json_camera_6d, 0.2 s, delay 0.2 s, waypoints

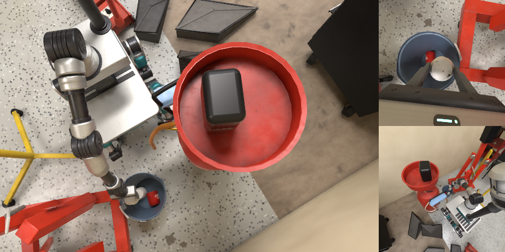R -333 405 1575, 6 42 90, -99 17 -2, 74. Camera 1963, -1 -16 -99
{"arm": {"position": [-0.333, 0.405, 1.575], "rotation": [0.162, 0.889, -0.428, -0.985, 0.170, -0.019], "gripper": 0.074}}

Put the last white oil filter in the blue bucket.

{"arm": {"position": [-0.333, 0.411, 1.614], "rotation": [0.162, 0.889, -0.429, -0.985, 0.170, -0.019], "gripper": 0.052}}
